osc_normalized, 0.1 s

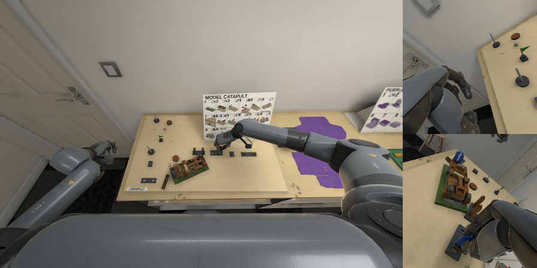R 493 -119 74, 0 0 -100, 1 100 0, 0, tips 16 40 123, 24 56 125, 6 55 125, -13 41 60. L 394 421 183, 0 0 -100, -96 -26 0, 10, tips 17 -28 108, 26 -65 109, 6 -44 75, -13 -40 66. Base. Head 0 56. Camera 122 0 773, 56 0 -83, 0 -100 0

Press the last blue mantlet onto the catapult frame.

[0.001, 0.000, 0.056, 0.000, 0.000, 0.000, 1.00, 0.000, 0.000, 0.000, 0.000, 0.000, 0.000, 0.000, 0.000, 0.000, 0.000, 0.000, 0.000, 0.000, 0.000, 0.000, 0.000, 0.000, 0.000, 0.78, 0.000, 0.000, 0.000, 0.000, 0.000, 0.000, 0.000, 0.000, 0.000, 0.000, 0.000, 0.000, 0.000, 0.000, 0.000, 0.000, 0.000]
